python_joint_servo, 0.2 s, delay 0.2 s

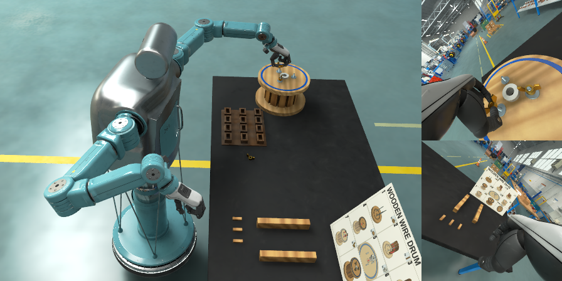R joints 105 104 -75 132 -94 75 -150, 364 -416 1105, 0 1 -100, 100 -1 0, 26, tips 16 18 124, 15 75 125, 6 43 74. L joints 96 86 -86 81 75 -58 24, 491 621 1027, 0 1 -100, -91 -41 -1, 5, tips 18 -32 107, 18 -60 108, 7 -45 63. Torso joints 309. Base. Camera 616 -1130 2157, -19 70 -69, 96 28 2
right.servo_j([1.830, 1.820, -1.313, 2.312, -1.645, 1.308, -2.614])
right.gripper.move(0.026)
right.move_thumb(0.016, 0.018, 0.124)
right.move_index(0.015, 0.075, 0.125)
right.move_middle(0.006, 0.043, 0.074)
left.servo_j([1.671, 1.500, -1.498, 1.419, 1.313, -1.011, 0.410])
left.gripper.move(0.005)
left.move_thumb(0.018, -0.032, 0.107)
left.move_index(0.018, -0.060, 0.108)
left.move_middle(0.007, -0.045, 0.063)
torso.move(0.309)
base.move(0.000, 0.000, 0.000)

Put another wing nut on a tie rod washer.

right.gripper.move(0.025)
right.move_thumb(0.015, 0.018, 0.124)
left.servo_j([1.656, 1.497, -1.505, 1.414, 1.317, -0.993, 0.413])
left.gripper.move(0.000)
left.move_thumb(0.018, -0.036, 0.104)
left.move_index(0.019, -0.054, 0.105)
